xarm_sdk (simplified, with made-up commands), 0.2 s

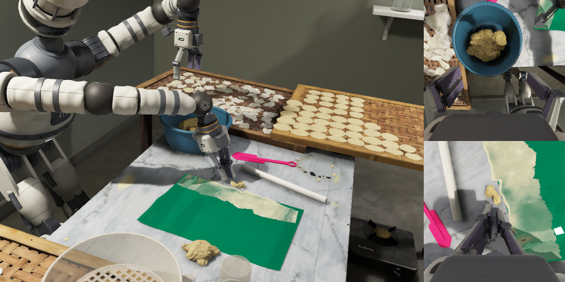R 621 69 746, 39 6 -92, -38 -90 -22, 7. L 402 227 974, 0 0 -100, 0 -100 0, 120. Camera 915 -886 1369, -30 83 -46, 92 37 7
right.set_servo_cartesian([620.8, 68.6, 745.6, -166.6, -19.2, -27.3])
right.set_gripper_position(49)
left.set_servo_cartesian([402.3, 227.1, 973.7, 180.0, 0.0, 0.0])
left.set_gripper_position(850)

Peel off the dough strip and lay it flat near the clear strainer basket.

right.set_servo_cartesian([597.5, 70.8, 745.9, -170.1, -14.8, -26.3])
right.set_gripper_position(64)
left.set_servo_cartesian([402.3, 227.1, 973.8, 180.0, 0.0, 0.0])
